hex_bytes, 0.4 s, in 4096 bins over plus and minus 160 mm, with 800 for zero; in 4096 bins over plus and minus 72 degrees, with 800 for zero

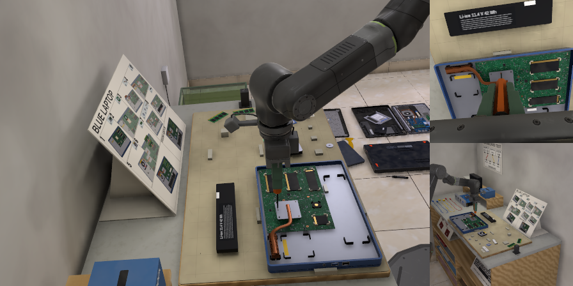R 76 595 735, 1 100 0, 3 0 100, 17. Base. Camera 724, -5 55 83, 100 10 0

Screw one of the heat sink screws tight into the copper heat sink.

7F680581E802805B54FF9800800800
